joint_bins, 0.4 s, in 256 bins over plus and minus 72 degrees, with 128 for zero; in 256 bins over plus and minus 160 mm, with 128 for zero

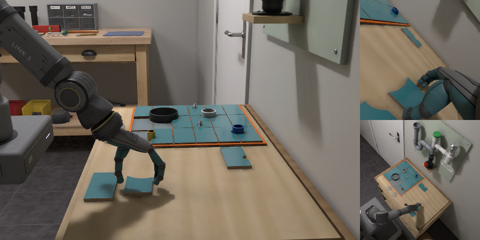R joints 87 34 56 124 -32 7 -11, 437 -187 39, 1 0 -100, 100 -3 1, 60, tips 13 3 104, 17 76 105, 4 76 105. Torso joints 482. Base. Camera 482 -928 406, 5 95 -31, 100 -6 0

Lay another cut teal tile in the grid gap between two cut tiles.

124 129 124 128 127 125 128 121 128 131 128 128 122 128 128 122 128 128 128 128 128
